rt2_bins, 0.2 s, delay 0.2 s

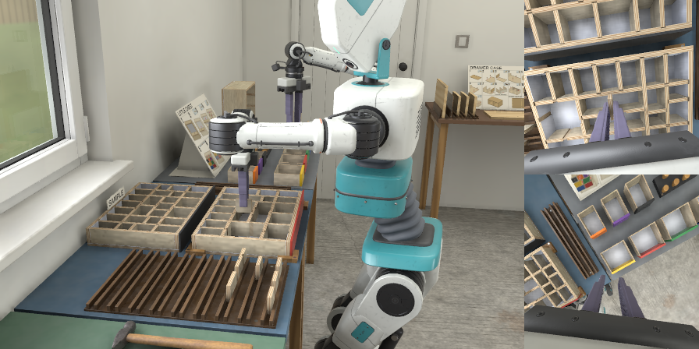R 400 -379 239, 0 0 -100, -45 -89 0, 30. L 423 50 77, -1 0 -100, 20 -98 0, 9. Base. Camera -151 1438 666, 33 -89 -32, -94 -35 0

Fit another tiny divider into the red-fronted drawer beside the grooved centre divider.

0 128 128 128 128 128 128 194 128 128 112 128 128 128 255 128 128 128
